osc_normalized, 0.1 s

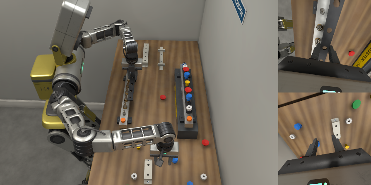R 469 -458 132, 0 0 -100, -99 11 0, 46. L 362 101 119, 0 1 -100, 99 -12 0, 28. Base. Camera 354 -1013 1113, 3 70 -71, 100 -5 -2

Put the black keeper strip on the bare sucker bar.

[0.000, 0.000, 0.000, 0.000, 0.000, 0.000, 0.16, -0.067, -0.099, -0.004, 0.000, 0.000, 0.000, 1.00, 0.000, 0.000, 0.000]
